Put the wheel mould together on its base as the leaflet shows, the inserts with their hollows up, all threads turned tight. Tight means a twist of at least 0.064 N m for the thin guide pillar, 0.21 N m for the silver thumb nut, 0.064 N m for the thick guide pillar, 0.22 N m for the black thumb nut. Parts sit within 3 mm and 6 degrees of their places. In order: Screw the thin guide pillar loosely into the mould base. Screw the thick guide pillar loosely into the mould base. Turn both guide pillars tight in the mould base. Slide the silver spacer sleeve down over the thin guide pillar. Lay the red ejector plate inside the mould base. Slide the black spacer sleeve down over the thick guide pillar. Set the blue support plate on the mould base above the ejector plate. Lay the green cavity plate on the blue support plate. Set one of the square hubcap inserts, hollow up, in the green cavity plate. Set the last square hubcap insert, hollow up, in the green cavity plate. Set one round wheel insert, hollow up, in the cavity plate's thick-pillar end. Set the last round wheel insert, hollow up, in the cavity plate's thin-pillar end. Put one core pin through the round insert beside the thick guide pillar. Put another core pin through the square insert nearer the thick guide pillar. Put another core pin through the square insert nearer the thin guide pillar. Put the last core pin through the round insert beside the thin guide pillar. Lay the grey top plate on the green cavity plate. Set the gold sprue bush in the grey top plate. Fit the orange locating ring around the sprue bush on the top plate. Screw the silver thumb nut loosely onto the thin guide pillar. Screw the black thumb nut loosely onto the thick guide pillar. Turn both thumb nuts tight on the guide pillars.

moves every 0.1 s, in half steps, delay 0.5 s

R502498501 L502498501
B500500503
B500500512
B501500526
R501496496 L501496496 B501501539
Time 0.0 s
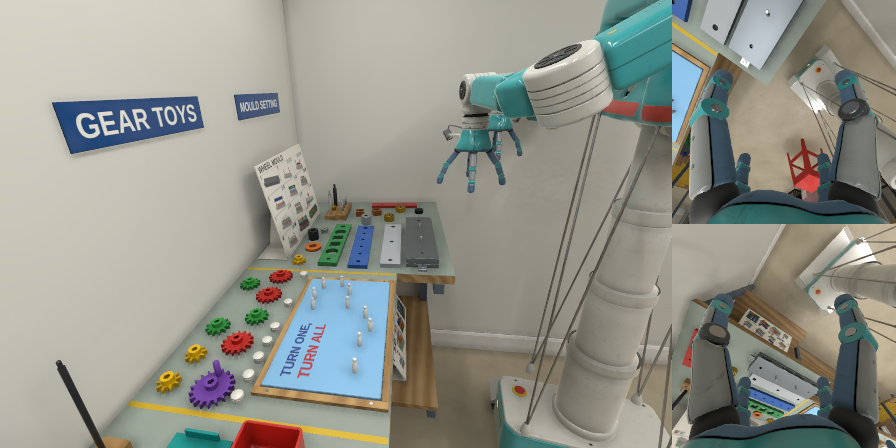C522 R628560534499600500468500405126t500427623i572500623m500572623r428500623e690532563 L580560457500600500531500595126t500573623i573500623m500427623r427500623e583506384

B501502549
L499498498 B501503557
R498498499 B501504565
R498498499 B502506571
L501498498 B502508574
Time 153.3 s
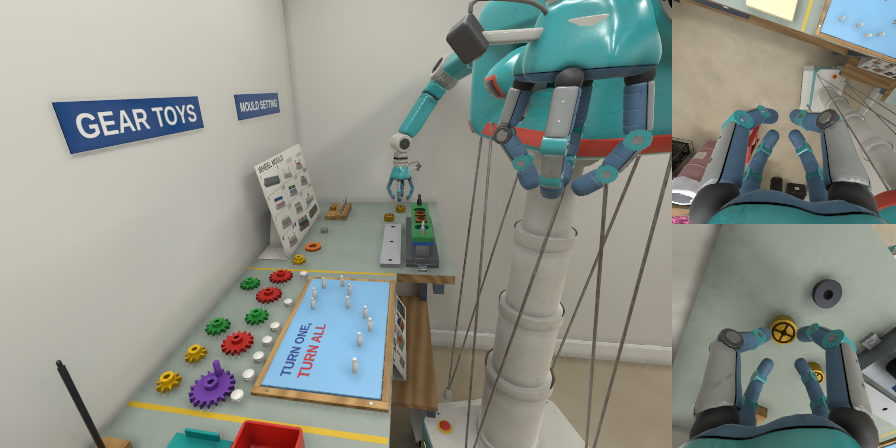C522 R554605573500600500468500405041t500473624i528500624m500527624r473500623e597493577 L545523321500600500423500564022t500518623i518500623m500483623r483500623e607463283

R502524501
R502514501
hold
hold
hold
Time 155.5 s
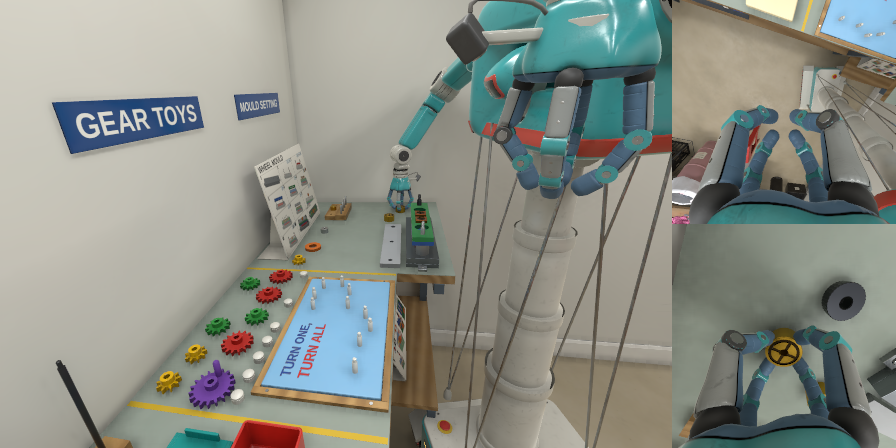C522 R554616573500600500468500405032t500477623i523500623m500523623r477500622e596504574 L545523321500600500423500564022t500518623i518500623m500483623r483500623e607463283

R507402446500518500500
R507414433500520500500
R508428421500522500500
R511450412500528500500
R511468403498534499500
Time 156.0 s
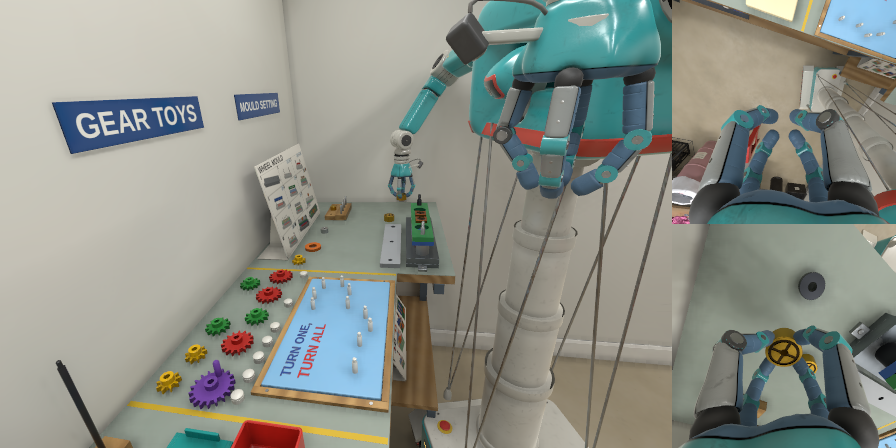C522 R555596566500600500461500408032t500477623i523500623m500523623r477500622e597485578 L545523321500600500423500564022t500518623i518500623m500483623r483500623e607464283

R511484395498534499500
R513494391500534500500
R510496393500532500500
R511500397500530500500
R511518420500526500500
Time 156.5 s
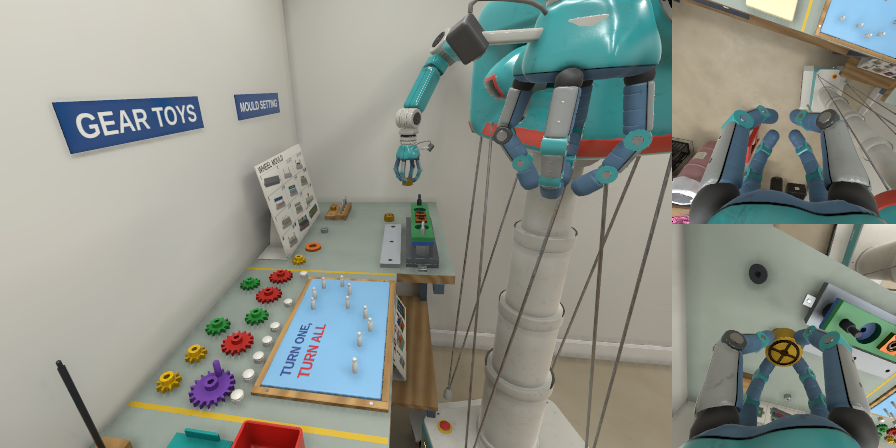C522 R557581547499600500443500418032t500477623i523500623m500523623r477500622e596473578 L545523321500600500423500564022t500518623i518500623m500483623r483500623e607464283

R507534446500518500500
R505540476500510500500
R502536492
R502526499
R502514501
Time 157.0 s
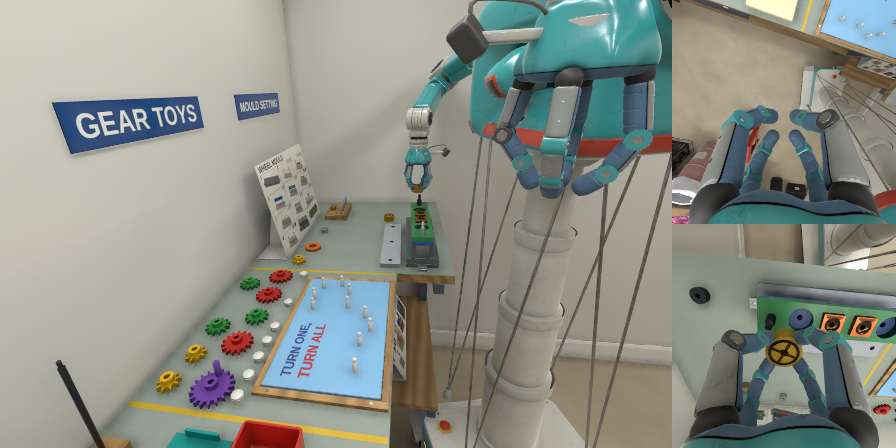C522 R560581519499600500422499438032t500477623i523500623m500523623r477500622e596495576 L545523321500600500423500564022t500518623i518500623m500483623r483500623e607463283

R501508502
R500506500
hold
hold
hold
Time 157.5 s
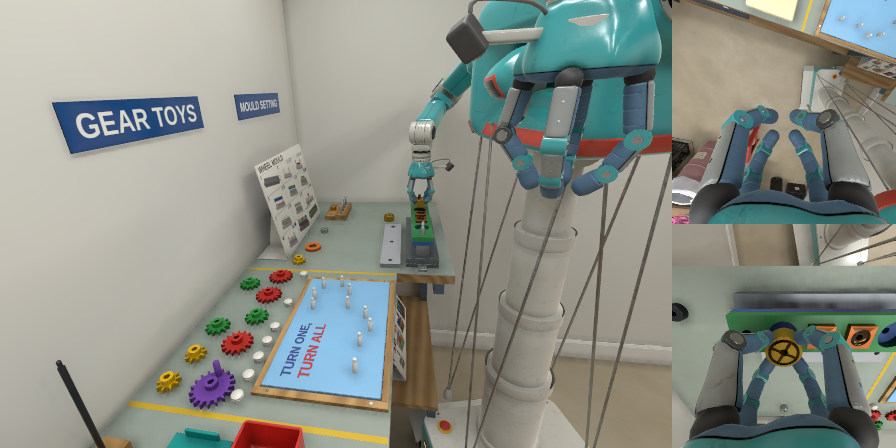C522 R561590514499600500418500443032t500477623i523500623m500523623r477500622e596510572 L545523321500600500423500564022t500518623i518500623m500483623r483500623e607463283

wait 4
R502504501
R502512501499500498500
R502514501
R500512500
R500512500
R502510501
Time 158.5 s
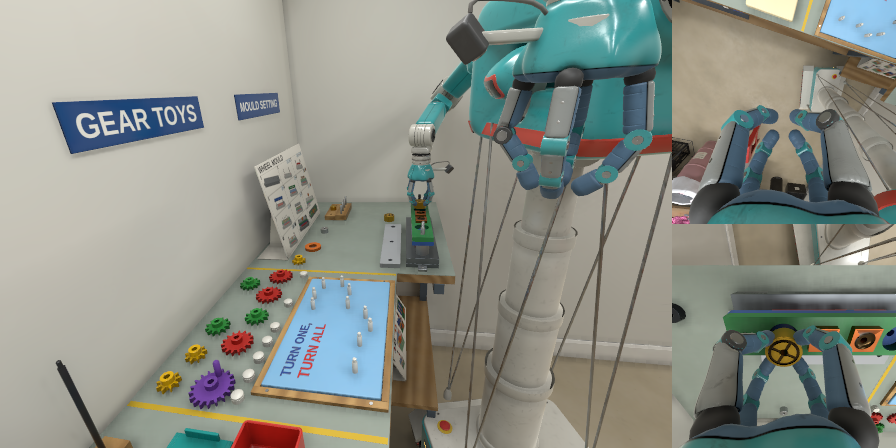C522 R561592514499600500418499443032t500477623i523500623m500523623r477500622e597512571 L545523321500600500423500564022t500518623i518500623m500483623r483500623e607463283

R502504501
hold
hold
hold
hold
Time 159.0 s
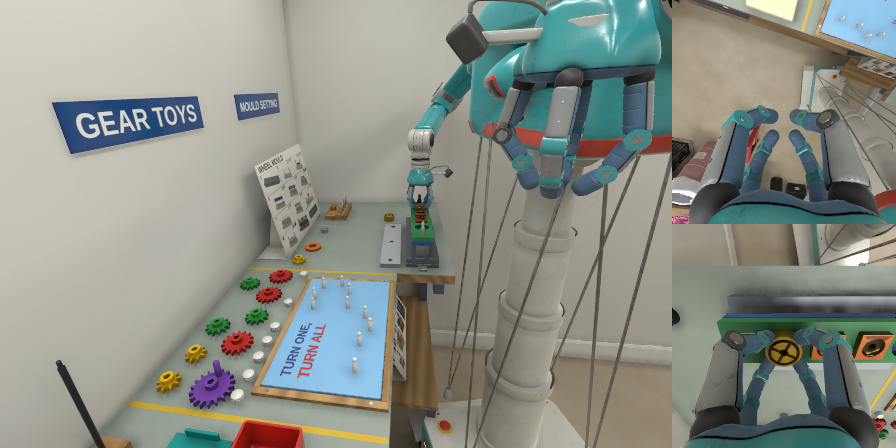C522 R561596514501600499418500443032t500477623i523500623m500523623r477500622e597514570 L545523321500600500423500564022t500518623i518500623m500483623r483500623e607463283

R500500500t500515493i479500490m500480490r520500490
R500500500500502500500t500499500i499500500m500499500r501500500
Rt500499500i501500500m500501500r499500500
R500496500500500500500t500498500i502500500m500502500r498500500
R502478501500498500500t500497500i503500500m500503500r497500500
R498454506t500496500i505500500m500505500r495500500
R486436527i504500500m500505500
R471432550
R459446569501500502500t500499500
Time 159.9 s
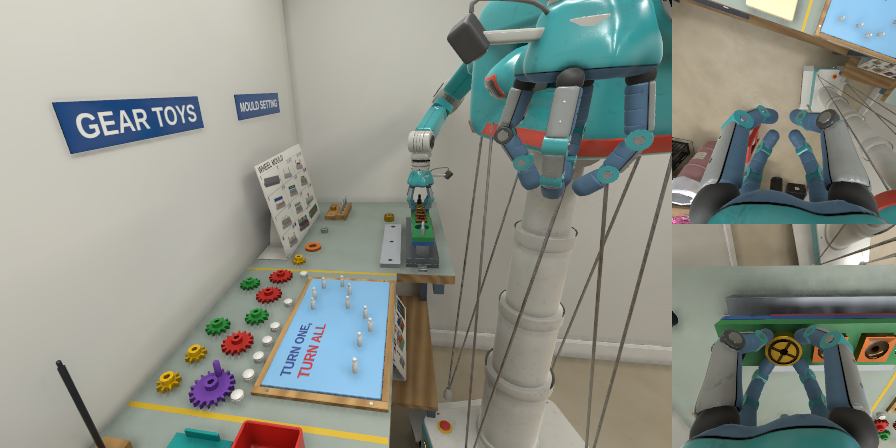C522 R561597514500600499417500444036t500475623i525500623m500524623r475500623e597514570 L545523321500600500423500564022t500518623i518500623m500483623r483500623e607463283

R452464580
R450490586500502500500
R450514586
R458546573
R467570557
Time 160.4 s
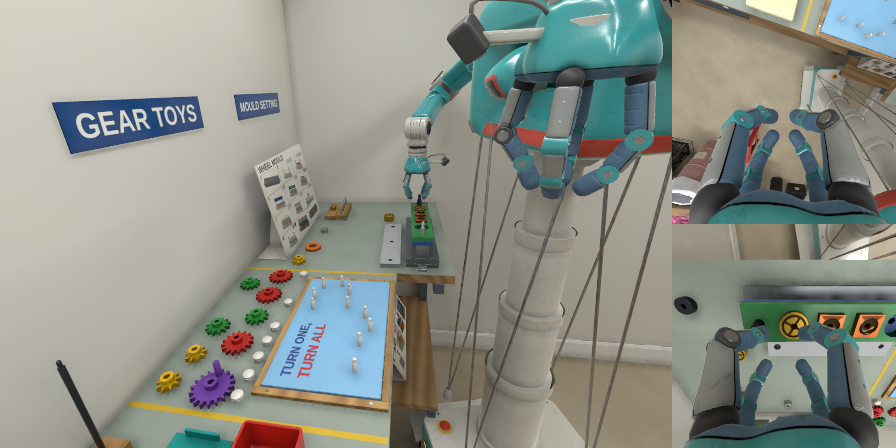C522 R556583522500600499418500443046t500470623i530500623m500530623r470500623e595497576 L545523321500600500423500564022t500518623i518500623m500483623r483500623e607463283

R475582543
R480580534
R487564523
R494544515
R496520507
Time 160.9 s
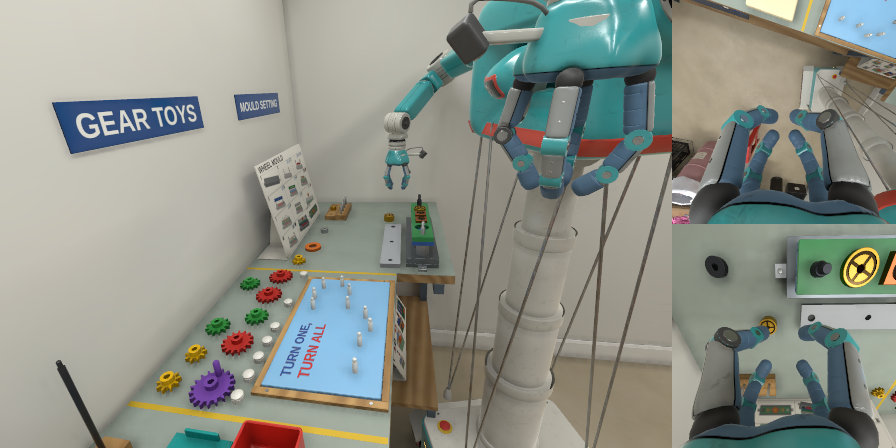C522 R544588543500600500417500444047t500470623i530500623m500530623r470500623e593495576 L545523321500600500423500564022t500518623i518500623m500483623r483500623e607463283

hold
hold
hold
hold
R502514501t500498500i502500500m500502500r498500500
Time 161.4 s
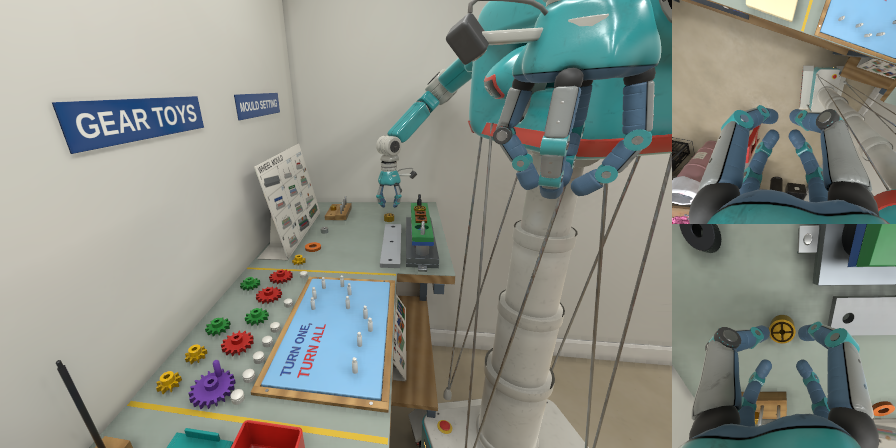C522 R540604550500600499417500444047t500470623i530500623m500530623r470500623e592506573 L545523321500600500423500564022t500518623i518500623m500483623r483500623e607463283

R500530500
R500536500i502500500
R500534500
R502530501
R502524501
R500512500
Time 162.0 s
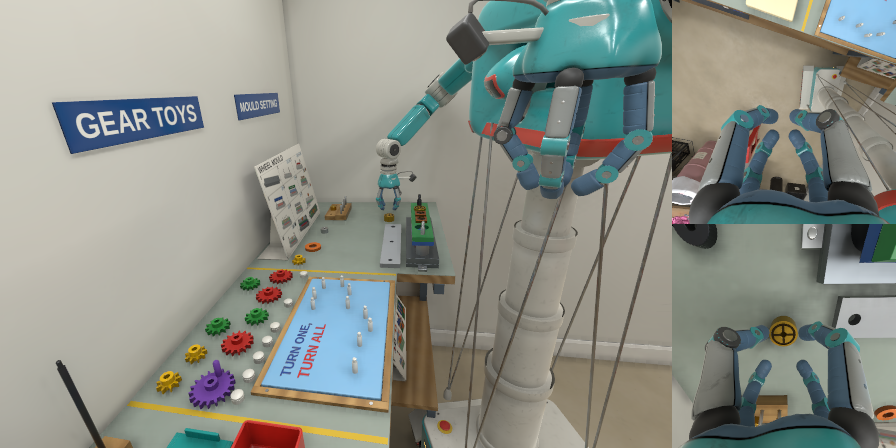C522 R539609550500600500417500444049t500469623i531500623m500531623r469500623e592509572 L545523321500600500423500564022t500518623i518500623m500483623r483500623e607463283

R500502500
hold
hold
Rt500505500i495500500m500495500r505500500
R500498500500502500500
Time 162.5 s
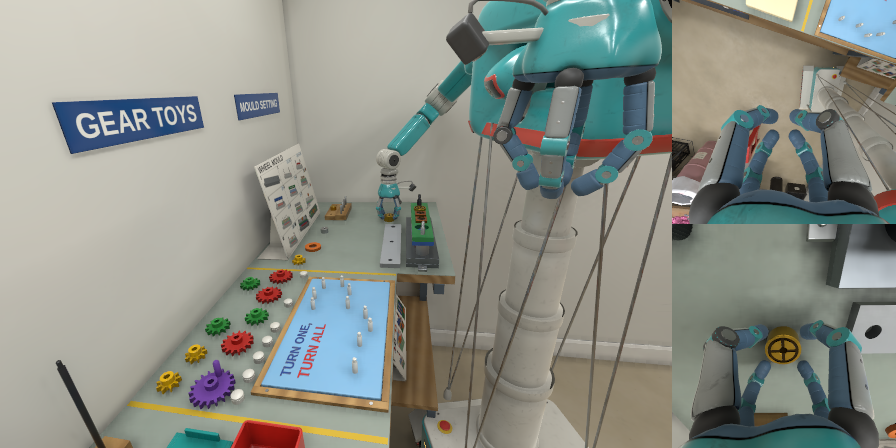C522 R539616550500600500417500444050t500468623i532500623m500532623r468500623e591515569 L545523321500600500423500564022t500518623i518500623m500483623r483500623e607463283

Rt500506500i495500500
R500498500500500500500t500505500i495500500m500495500r505500500
Rt500503500i495500500m500495500
Rt500500499i495500500m500495500r505500500
Rt500499500i499500500m500500501r505500500
Rt500512496i485500494m500486495r514500495
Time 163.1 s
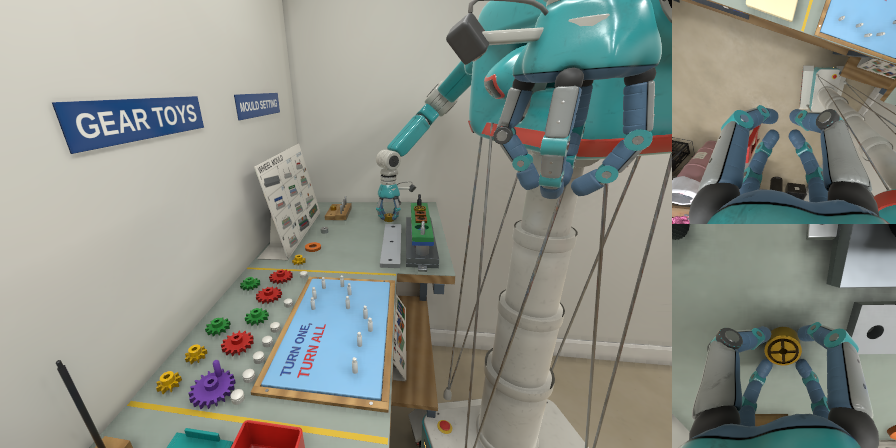C522 R539616550500600500417500445041t500473623i528500623m500528623r472500623e591515569 L545523321500600500423500564022t500518623i518500623m500483623r483500623e607463283

R502498501t500522490i471500484m500472485r527500485
Rt500522488i469500481m500470482r529500482
Rt500519490i472500484m500473484r527500484
R500492500m500473485r526500485
R501474498
R502452492
R508444465
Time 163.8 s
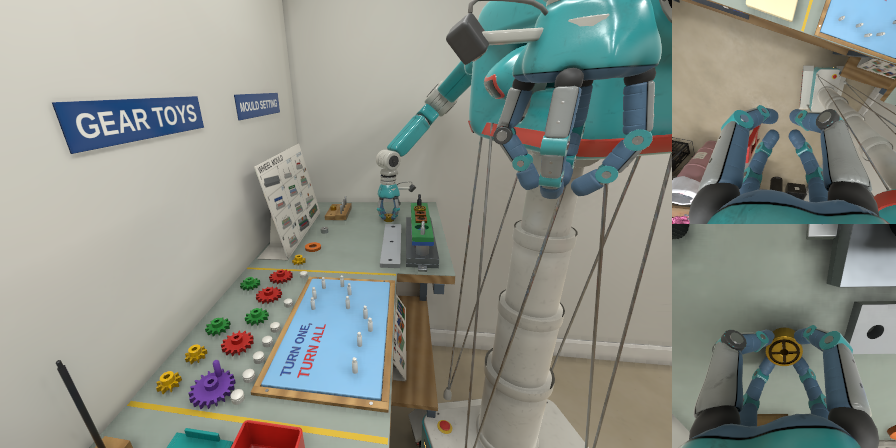C522 R539616550500600500417500444032t500477623i523500623m500523623r477500623e591515569 L545523321500600500423500564022t500518623i518500623m500483623r483500623e607463283

R516444432500498500500
R519444414t500522488i469500481m500470482r529500482
R517446411t500524487i466500478m500467479r532500479
R516448407t500526485i463500475m500464476r535500476
R519452406
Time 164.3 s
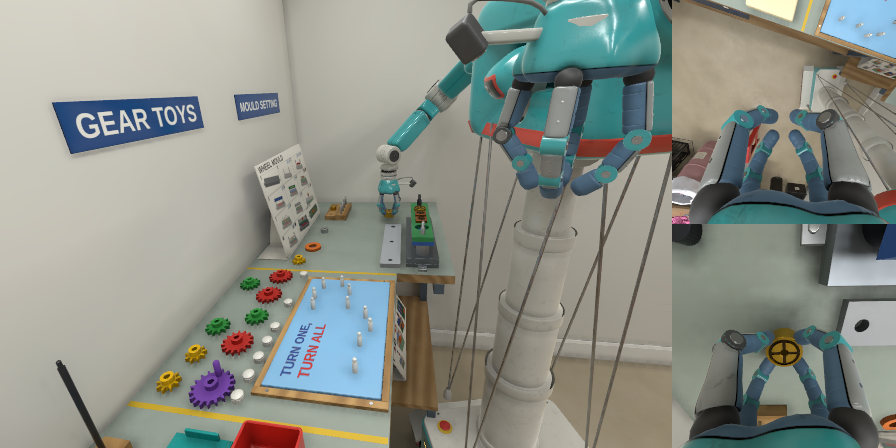C522 R540609547500600500417500444032t500477623i523500623m500523623r477500623e592510571 L545523321500600500423500564022t500518623i518500623m500483623r483500623e607463283

R519456404
R521462400
R521470400
R521478400
R519484397
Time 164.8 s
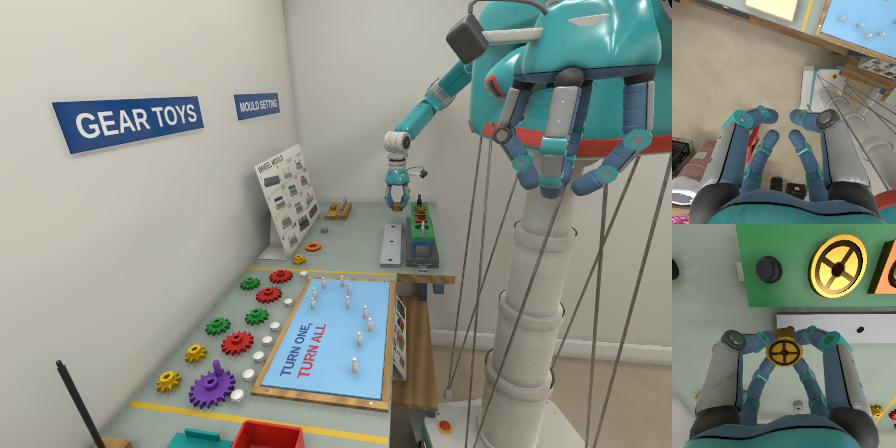C522 R545595523500600500417500444032t500477622i523500623m500523623r478500622e590511570 L545523321500600500423500564022t500518623i518500623m500483623r483500623e607463283

R521488398
R519488406500498500500
R516492421
R512502445
R509512469
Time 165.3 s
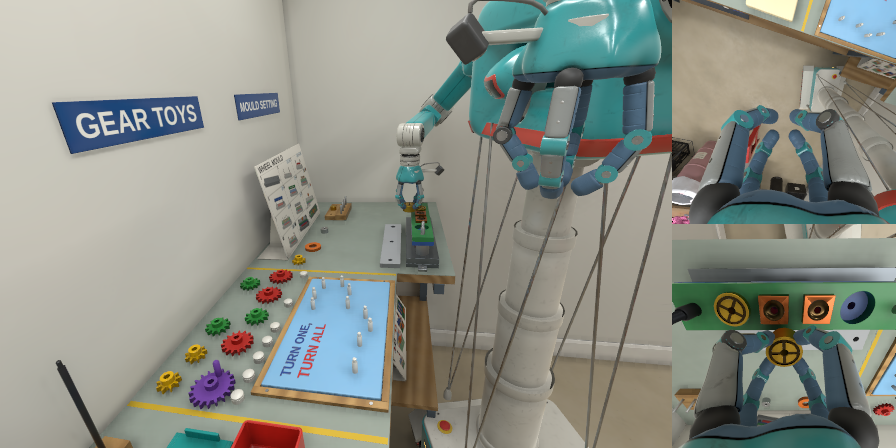C522 R550589495500600500417500444032t500477622i523500623m500523623r478500622e583527559 L545523321500600500423500564022t500518623i518500623m500483623r483500623e607463283

R503512488
R501510498
R500508500
R502506501
hold
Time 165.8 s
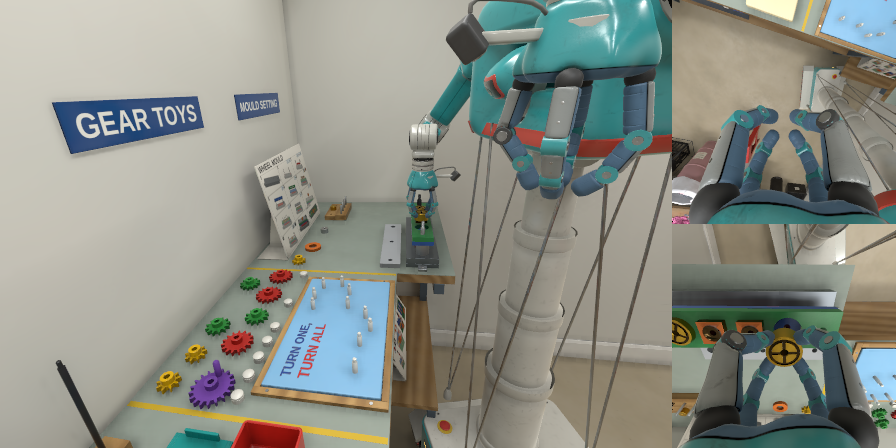C522 R554588478500600500418500443032t500477622i523500623m500523623r478500622e578537546 L545523321500600500423500564022t500518623i518500623m500483623r483500623e607463283

hold
hold
hold
Rt500526484i464501475r535501476
Ri464501475r535501476
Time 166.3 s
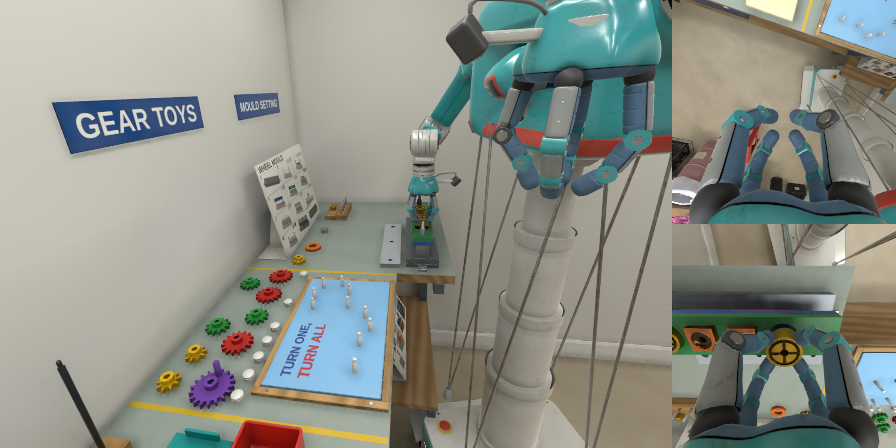C522 R554592477500600500418500443032t500477622i523500623m500523623r478500622e579539545 L545523321500600500423500564022t500518623i518500623m500483623r483500623e607463283

Ri464501475r535501476
Ri464501475r535501476
Ri464501475r535501476
Ri464501475r535501476
R500498500i464502475r535502476
R499504502i464502475r535502476
R501510502i464502475r535502476
R503514503i464502475r535502476
R502514501i464502475r535502476
R501512498498500499500i464502475r535502476
R500510500i464502475r535502476
R502504501i464502475r535502476
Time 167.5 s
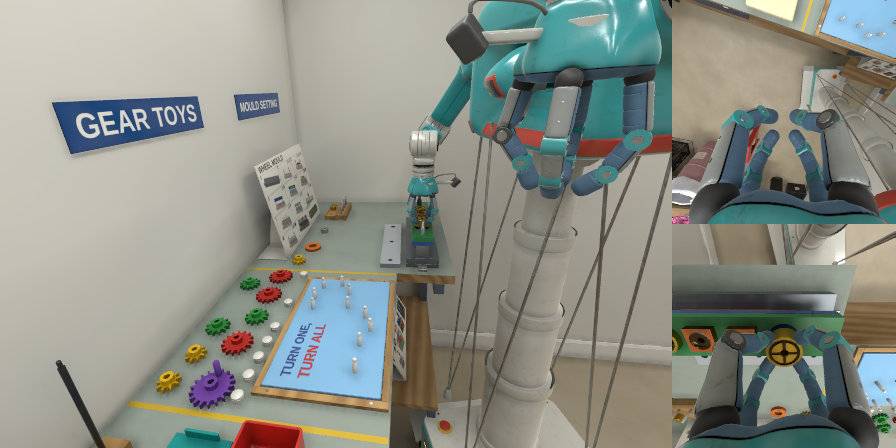C522 R554593477500600500418500443032t500478622i523500623m500523623r478500622e579539545 L545523321500600500423500564022t500518623i518500623m500483623r483500623e607463283

Ri464502475r535502476
Ri464502475r535502476
R500498500i464502475r535502476
Ri464502475r535502476
Ri464502475m499465476r535502476
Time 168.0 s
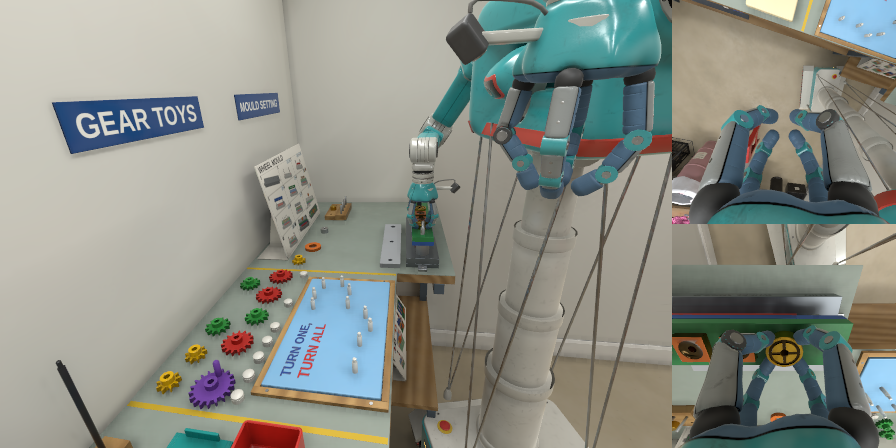C522 R554597477500600499418500443032t500478622i523500623m500523623r478500622e580540545 L545523321500600500423500564022t500518623i518500623m500483623r483500623e607463283

Ri464502475r535502476
Ri464502475r535502477
Rt500521489i471502483m499472484r528502484
Rt500507497i489501496m500489496r510501496
R500498500500502500500t500499500i501500500m500501500r499500500
Rt500498500i502500500m500502500r498500500
R502496501500500500500t500498500i503500500m500503500r497500500
R502478501t500497500i503500500m500504500r497500500
R496460505500498500500t500496500i504500500m500504500r496500500
R475466535
R455486564502498501500r497500500
R444500580500496500500m500501500
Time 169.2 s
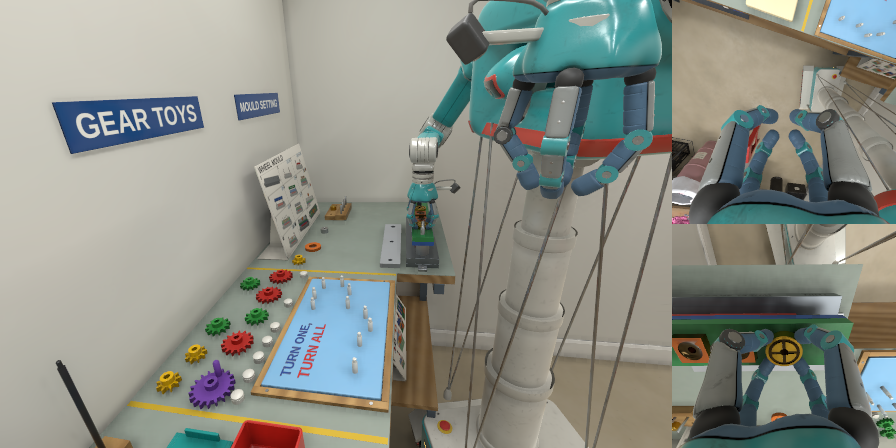C522 R554597477500600499417499444037t500475623i526500623m500525623r475500623e580540545 L545523321500600500423500564022t500518623i518500623m500483623r483500623e607463283

R440504585500496500500t500499500
R440502585500496500500
R440502585
R438504584500496500500
R440504585
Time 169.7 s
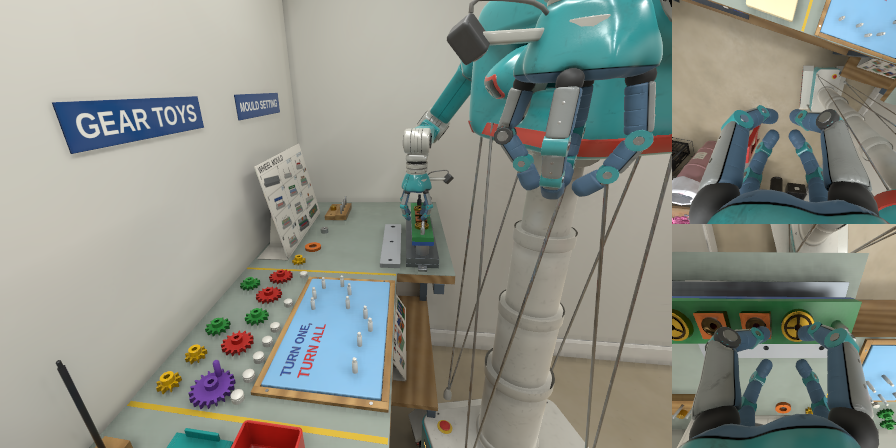C522 R547591486500600500418500442045t500471623i530500623m500530623r471500623e578531553 L545523321500600500423500564022t500518623i518500623m500483623r483500623e607463283

R440504585501496502500
R440504585
R440502585500496500500
R440502587
R440504585500496500500
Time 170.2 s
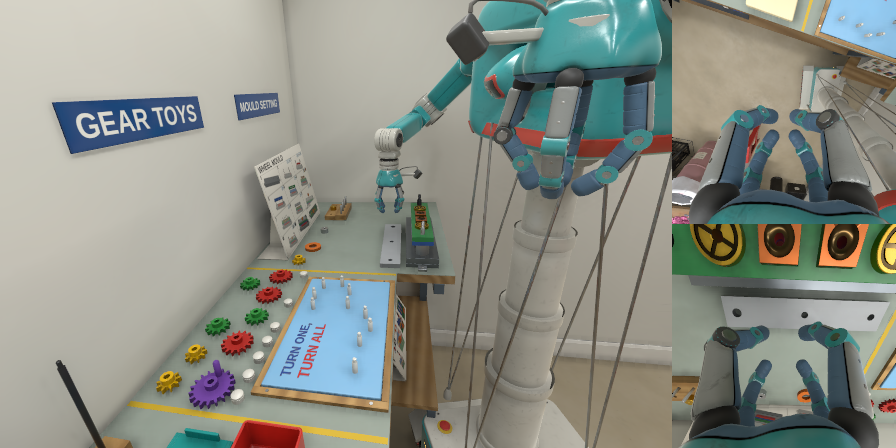C522 R530592509500600499421500439047t500470623i530500623m500530623r470500623e577520562 L545523321500600500423500564022t500518623i518500623m500483623r483500623e607463283

R439504582
R441504583500496500500
R441502581
R444502580502496501500
R447502574502496501500
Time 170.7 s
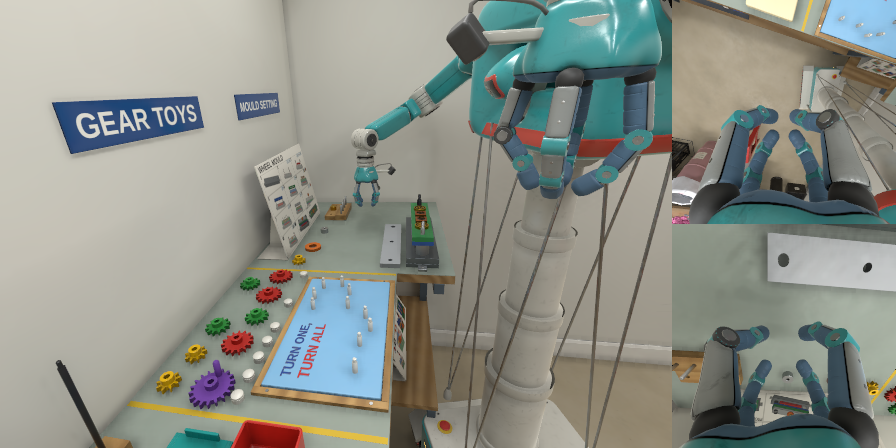C522 R516594530500600500422500437047t500470623i530500623m500530623r470500623e575515564 L545523321500600500423500564022t500518623i518500623m500483623r483500623e607463283

R461502557
R474500540
R488498519
R498498506
hold
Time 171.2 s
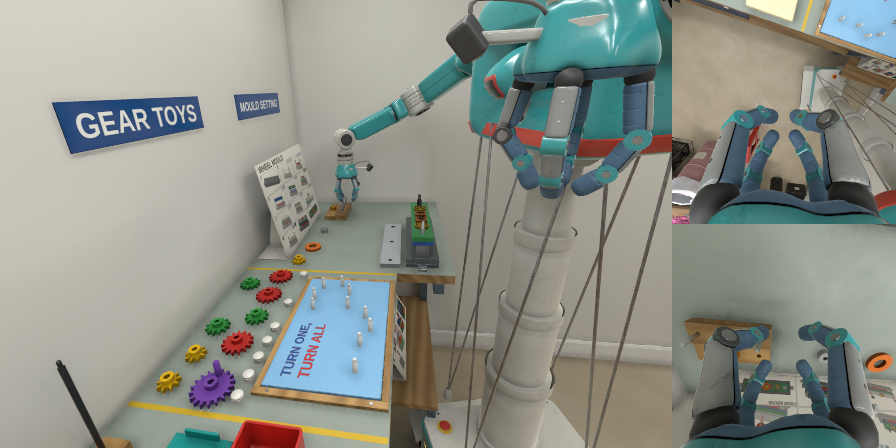C522 R499595552500600499424499435047t500470623i530500623m500530623r470500623e566514560 L545523321500600500423500564022t500518623i518500623m500483623r483500623e607463283

hold
hold
R502512501t500507500i491500500m500492500r508500500
R504528501501498502500t500511500i488500500m500488500r511500500
R504536499t500511500i488500500m500488500r511500500
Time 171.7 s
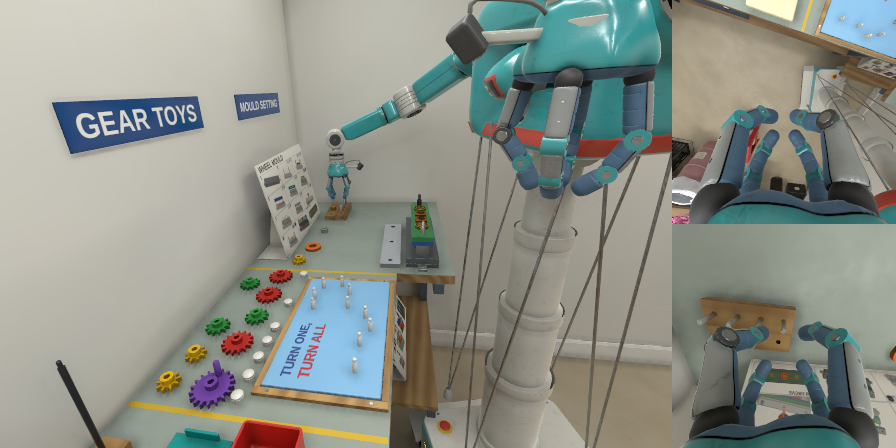C522 R492596561500600500425500434047t500470623i530500623m500530623r470500623e559515555 L545523321500600500423500564022t500518623i518500623m500483623r483500623e607463283

R504536501t500503499i494500498m500495498r505500498
R502532501t500511495i482500491m500483492r517500492
R500524500t500501500i497500499m500498499r502500500
R500512500t500508497i488500495m500488495r512500496
Rt500514492i481500488m500480488r519500488
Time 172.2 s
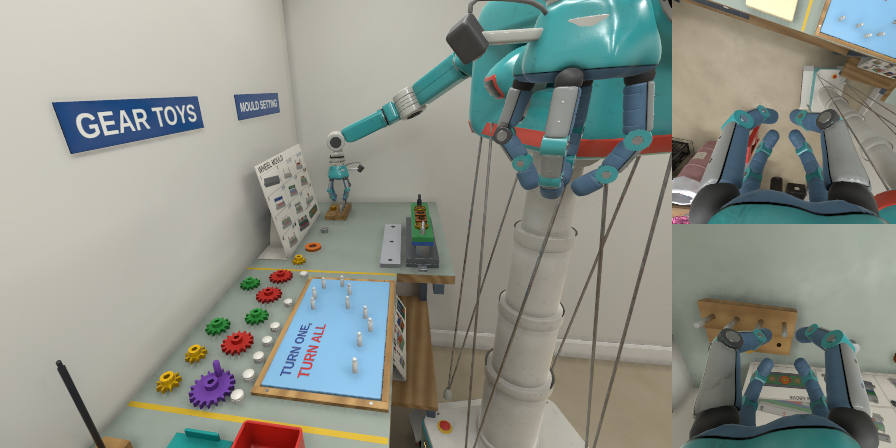C522 R493600562499600500426499433031t500478623i522500624m500522623r477500623e559517553 L545523321500600500423500564022t500518623i518500623m500483623r483500623e607463283

Rt500498501i503500502m500503502r498500501
Rt500497502i501500501m500503502r499500501
Rt500495503i502500501m500504502r497500502
Rt500500501i499500500m500500501r500500501
Rt500501500i498500500m500498500r502500500
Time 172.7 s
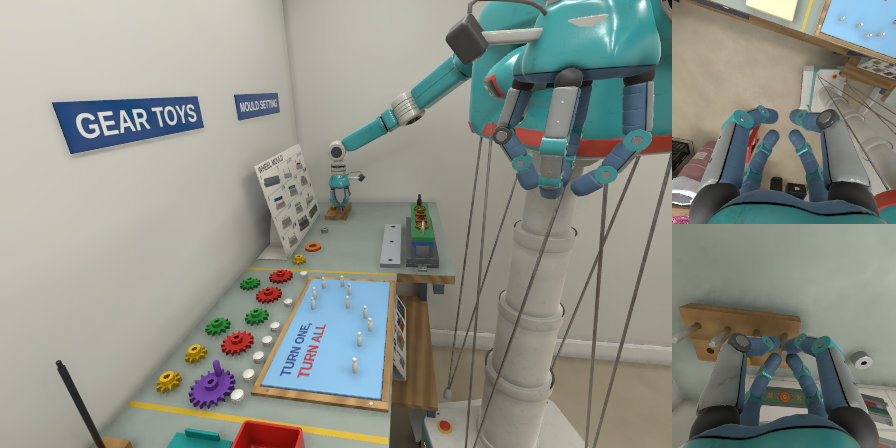C522 R493607562499600500426499433008t500487620i508500619m500509618r490500619e557520549 L545523321500600500423500564022t500518623i518500623m500483623r483500623e607463283

R501498498500502500500t500502499i496500499m500497499r504500499
Rt500504499i494500498m500495498r505500498
Rt500504498i493500497m500494497r506500497
Rt500505498i492500496m500494497r508500496
R502498501t500506498i491500495m500494497r510500495
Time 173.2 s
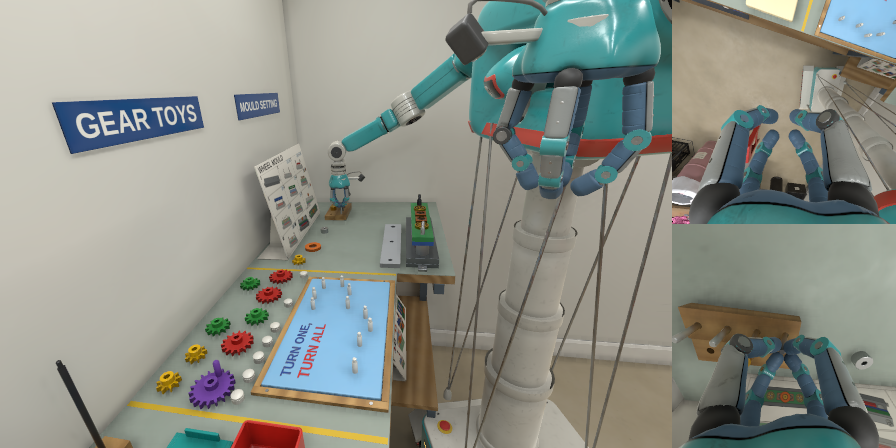C522 R493607562499600500426499433009t500487621i509500620m500510620r490500620e557520549 L545523321500600500423500564022t500518623i518500623m500483623r483500623e607463283

Ri491500495m500494497
Rt500506497
hold
hold
hold
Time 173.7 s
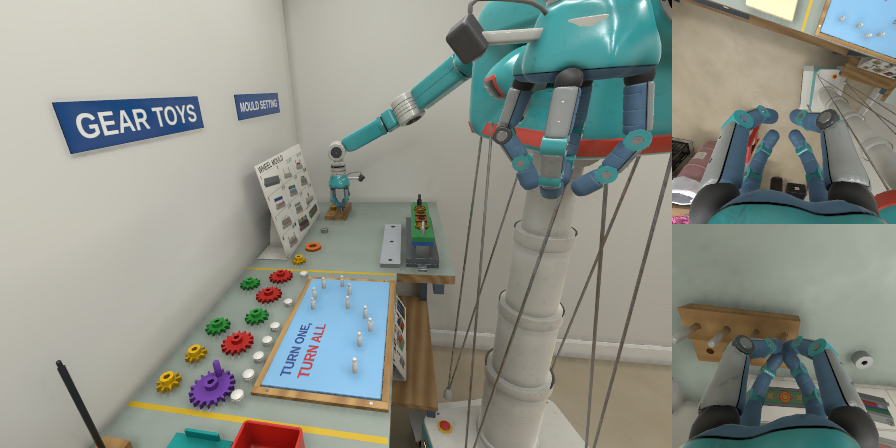C522 R493607562499600500425499434003t500490621i507500620m500506619r491500620e557520549 L545523321500600500423500564022t500518623i518500623m500483623r483500623e607463283

hold
R502496501
R502478501
R502458501
R502446501t500502499i493500497m500496498r506500497
R507440496t500503499i492500496m500494497r507500497e521466537
R534448476t500497503i503500503m500505504r496500504e542464550
R567462455t500499503i501500503m500502504r498500503
R587472442t500500502i499500502r500500502
R591472437498498499500t500503501i496500501m500497501r503500501
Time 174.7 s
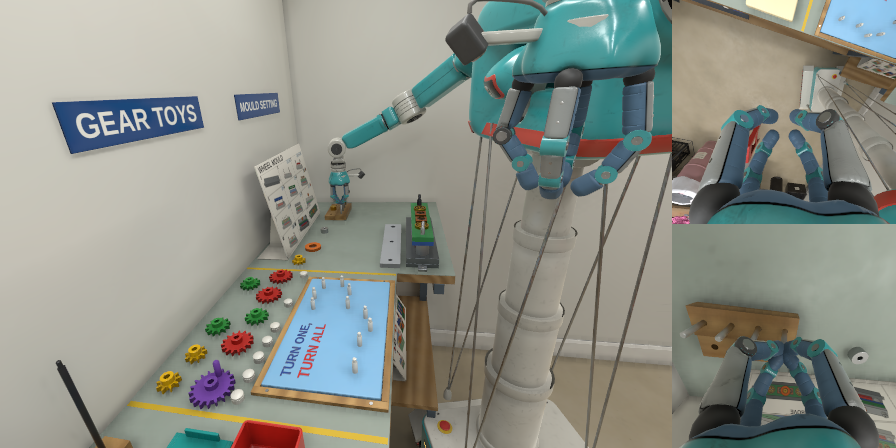C522 R493601562499600501425499434000t500492619i506500619m500505619r494500619e560517554 L545523321500600500423500564022t500518623i518500623m500483623r483500623e607463283

R587476438t500504500i495500500m500495500r504500500
R553484459t500505500i495500499m500494499r505500500
Rt500506500i495500499m500494499r506500500
R501498498t500504498i493500497m500493497r506500497
Rt500506496i490500495m500490495r509500495
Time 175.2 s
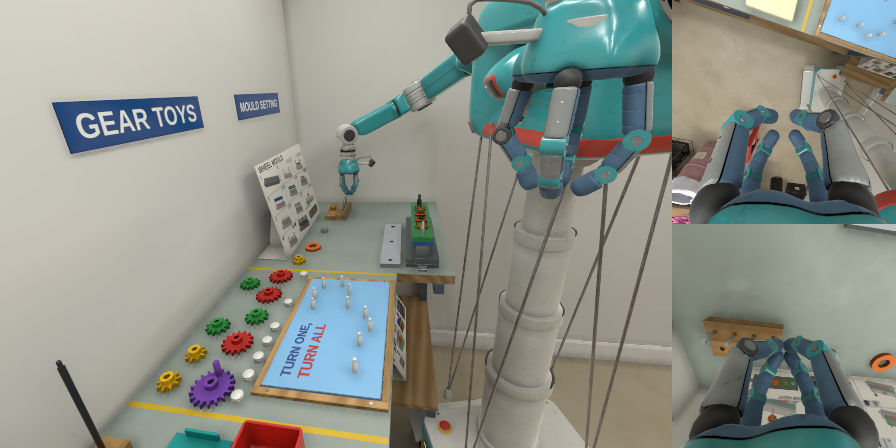C522 R508590552499600501425500434005t500490623i508500623m500509623r491500623e575508568 L545523321500600500423500564022t500518623i518500623m500483623r483500623e607464283

Rt500507496m500490495r509500495
hold
Rt500506497
Rt500506497
R497498503
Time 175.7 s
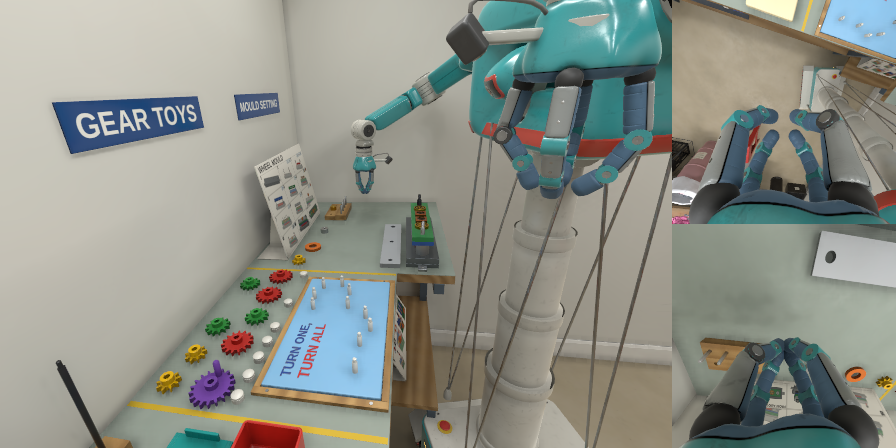C522 R517588545499600500426499433001t500493624i507500625m500507625r493500625e579505570 L545523321500600500423500564022t500518623i518500623m500483623r483500623e607463283

R482502513t500501498i496500497m500496497r503500497
R464510525t500495499i505500498m500504498r495500498
R445516540t500491499i510500498m500509498r491500499
R430520548501500498500i509500499m500509499r491500500
R427522550
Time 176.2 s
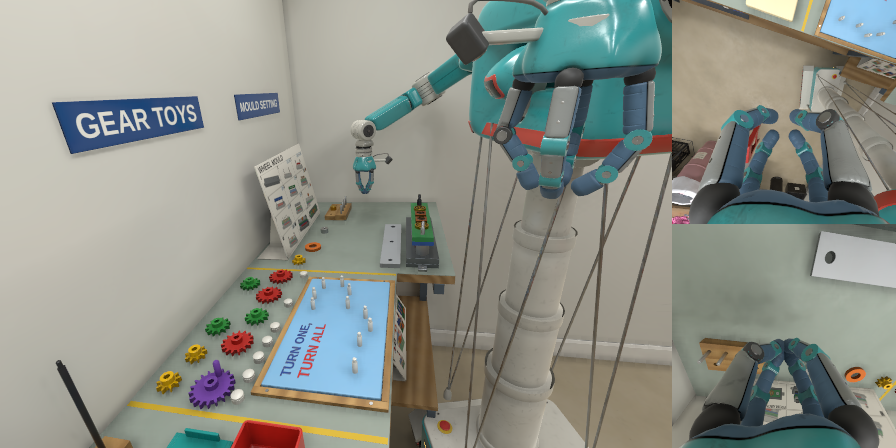C522 R517588545499600500426499433001t500493624i507500625m500507625r493500624e579505570 L545523321500600500423500564022t500518623i518500623m500483623r483500623e607463283

R433520545m500503500r497500500
R450514538m500501500
R468508526
R486502513
R496498505
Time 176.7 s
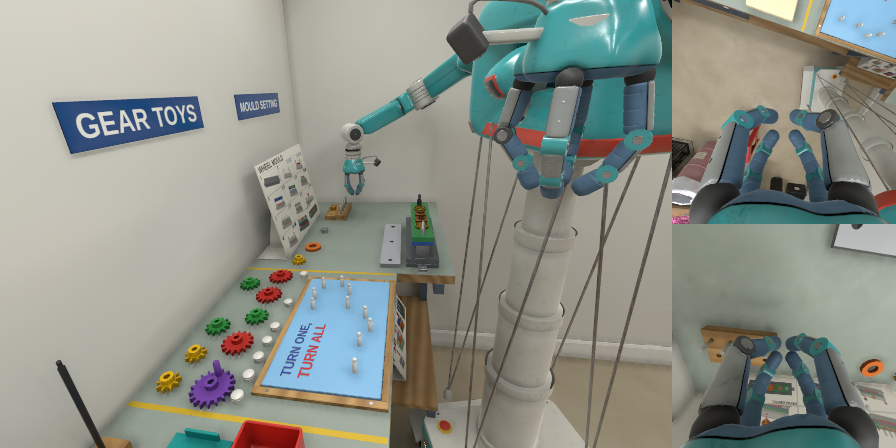C522 R503592554500600500426500433016t500485623i515500623m500515623r485500623e568512562 L545523321500600500423500564022t500518623i518500623m500483623r483500623e607463283

hold
hold
hold
hold
R500514500499500502500
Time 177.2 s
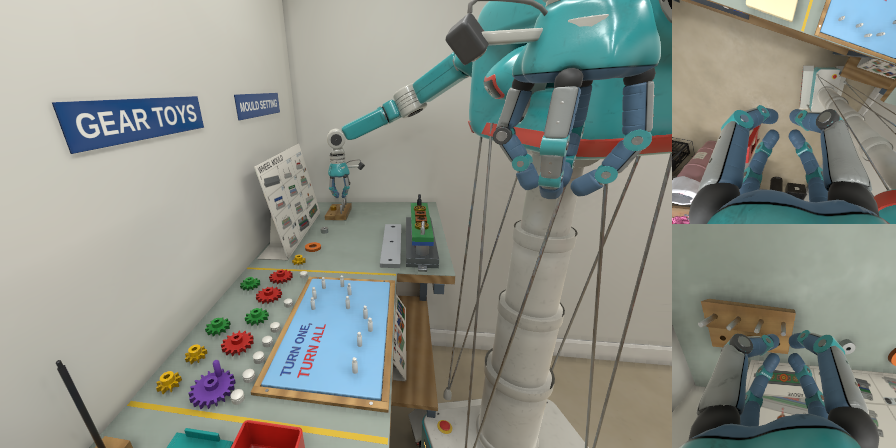C522 R493595561500600500426500433019t500484623i517500623m500516623r484500623e560514556 L545523321500600500423500564022t500518623i518500623m500483623r483500623e607463283

R500530500
R502536501
R500534500
R500530500
R502524499
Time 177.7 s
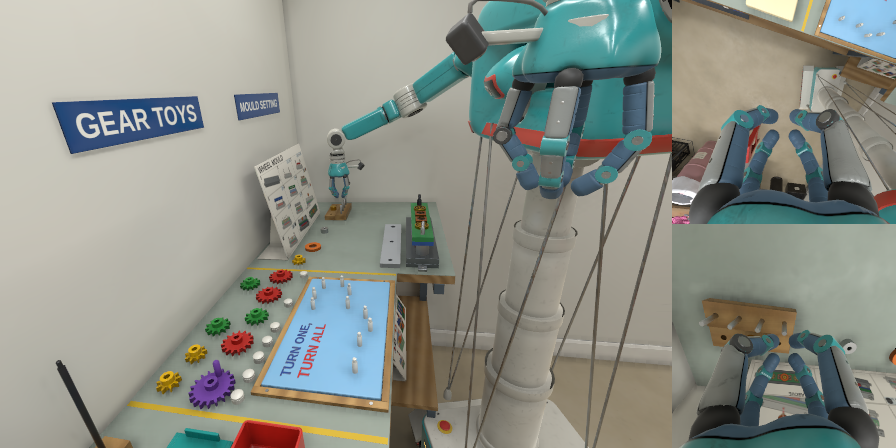C522 R493596561500600500426500433019t500484623i517500623m500516623r484500623e560515556 L545523321500600500423500564022t500518623i518500623m500483623r483500623e607463283

R502512499
R502502501
hold
hold
hold
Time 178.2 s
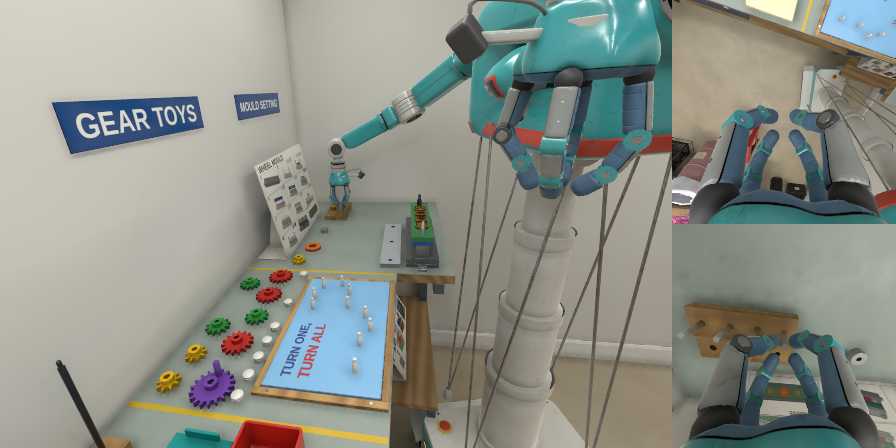C522 R493606561499600500426499433019t500484623i517500623m500516623r484500623e557519550 L545523321500600500423500564022t500518623i518500623m500483623r483500623e607463283

R500498500499502502500t500505500i495500500m500496500r504500500
hold
R502498501500500500500t500505500i495500500m500496500r505500500
Rt500505500i495500500m500496500r505500500
Rt500505500i495500500m500496500r505500500
Rt500505500i495500500m500495500r505500500
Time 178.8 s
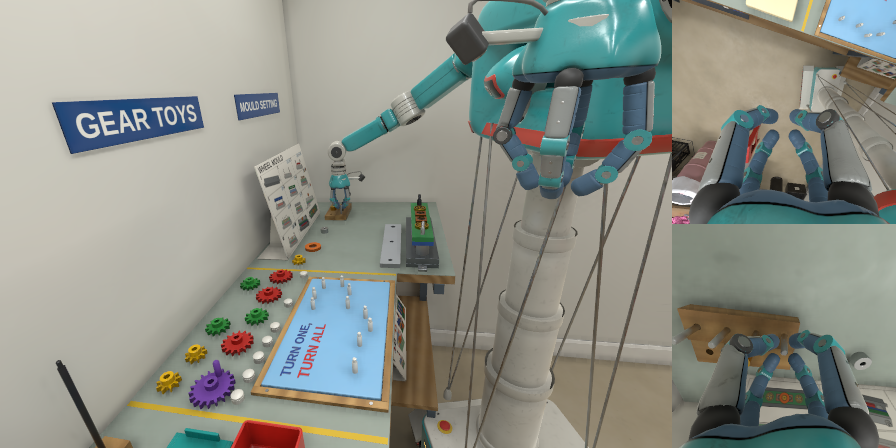C522 R493607561499600500425499433019t500484623i516500623m500516623r484500623e557520550 L545523321500600500423500564022t500518623i518500623m500483623r483500623e607463283

R500496500t500502500i494500500m500499500r505500500
Rt500503498i495500497m500496497r505500497
Rt500507495i489500492m500489493r511500493
Rt500511493i484500489m500483490r516500489
Ri483500490r516500490
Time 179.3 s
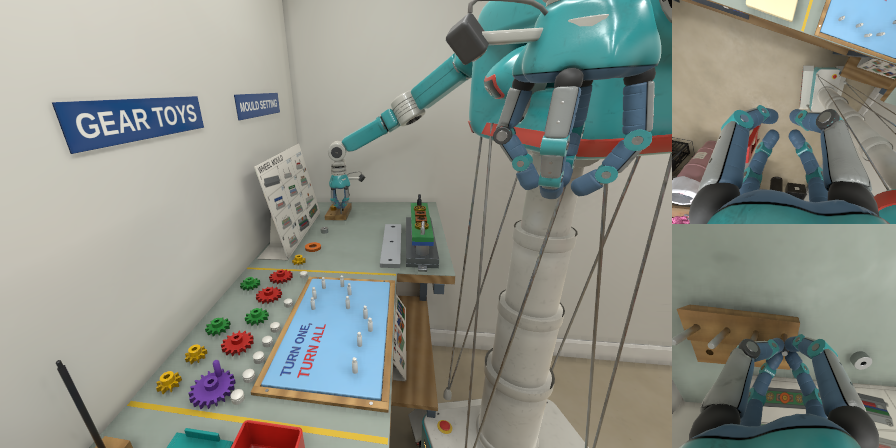C522 R493607561499600500425499434006t500492623i510500624m500511623r490500623e557520550 L545523321500600500423500564022t500518623i518500623m500483623r483500623e607463283

R502494499i484500490
R502478499
R502458501
R502444501
R509440496
